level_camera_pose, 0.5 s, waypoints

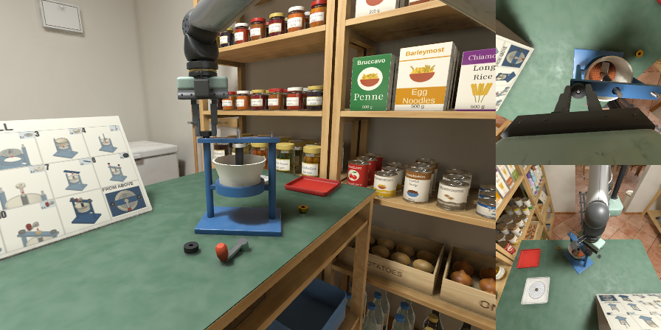R -100 60 630, 0 100 0, 100 0 6, 27. Base. Camera 292, 0 22 97, 100 2 0
R475515407500600500600500506027 B500500500

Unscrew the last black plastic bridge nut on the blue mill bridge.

R475515407500600500600500506042 B499500500
